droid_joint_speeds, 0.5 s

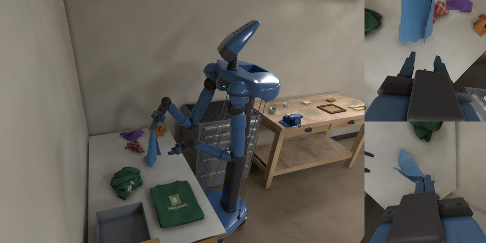R joints -10 20 124 0 -114 -80, 559 -129 314, 49 9 -87, 87 -3 49, 6. L joints -37 -15 113 4 -44 -4, 427 -58 121, 62 -52 -58, -64 -77 0, 50. Torso joints 758. Base. Camera 752 1410 1206, -23 -85 -48, -97 25 3

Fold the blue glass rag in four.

[0.00, 0.00, 0.00, 0.00, 0.00, 0.00, 0.96, 0.00, 0.00, 0.00, 0.00, 0.00, 0.00, 0.47, 0.000, 0.000, 0.000, 0.000]
